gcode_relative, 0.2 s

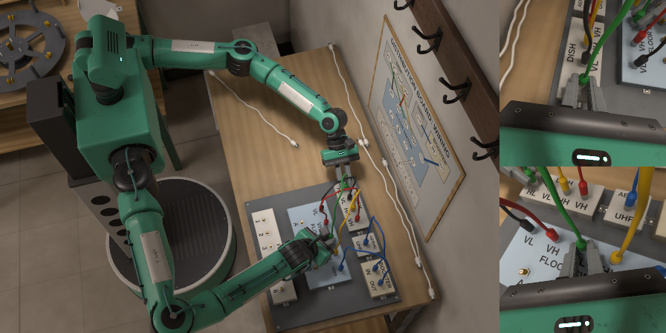R 581 -451 42, 64 37 -67, 50 -87 0, 13. L 684 -288 47, -1 -75 -66, -100 0 1, 14. Base. Camera 339 -1004 1542, 4 50 -87, 97 -22 -9

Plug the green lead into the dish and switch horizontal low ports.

T1 G91 G1 X0.0 Y0.0 Z0.0 A0.0 B0.0 C0.0 S0.0
T2 G91 G1 X0.0 Y0.0 Z0.0 A0.0 B0.0 C0.0 S0.0
